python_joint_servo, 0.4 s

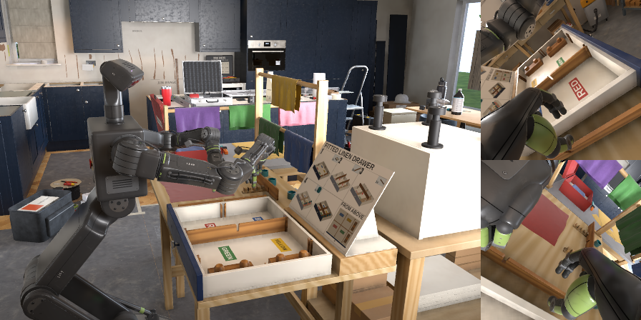R joints 72 11 -61 62 87 -76 -43, 558 28 127, 0 0 -100, 7 100 0, 40, tips 15 19 124, 24 74 125, 6 74 125, -10 40 66, -21 39 59. L joints 64 36 -63 109 91 -74 -28, 398 39 126, 0 0 -100, 7 100 0, 36, tips 15 -21 124, 24 -72 125, 7 -72 125, -10 -41 66, -21 -39 60. Torso joints 372. Base. Camera -115 -1511 717, 36 89 -28, 93 -37 0
right.servo_j([1.264, 0.192, -1.061, 1.082, 1.520, -1.318, -0.748])
right.gripper.move(0.040)
right.move_thumb(0.015, 0.019, 0.124)
right.move_index(0.024, 0.074, 0.125)
right.move_middle(0.006, 0.074, 0.125)
right.move_ring(-0.010, 0.040, 0.066)
right.move_little(-0.021, 0.039, 0.059)
left.servo_j([1.117, 0.628, -1.097, 1.905, 1.580, -1.285, -0.493])
left.gripper.move(0.036)
left.move_thumb(0.015, -0.021, 0.124)
left.move_index(0.024, -0.072, 0.125)
left.move_middle(0.007, -0.072, 0.125)
left.move_ring(-0.010, -0.041, 0.066)
left.move_little(-0.021, -0.039, 0.060)
torso.move(0.372)
base.move(0.000, 0.000, 0.000)

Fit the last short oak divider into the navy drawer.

right.servo_j([1.215, 0.132, -1.079, 1.004, 1.482, -1.254, -0.794])
right.gripper.move(0.041)
right.move_thumb(0.015, 0.018, 0.124)
right.move_index(0.024, 0.075, 0.125)
right.move_little(-0.021, 0.039, 0.060)
left.servo_j([1.036, 0.682, -1.108, 1.889, 1.559, -1.240, -0.590])
left.move_index(0.023, -0.073, 0.125)
left.move_middle(0.007, -0.073, 0.125)
left.move_ring(-0.010, -0.041, 0.065)
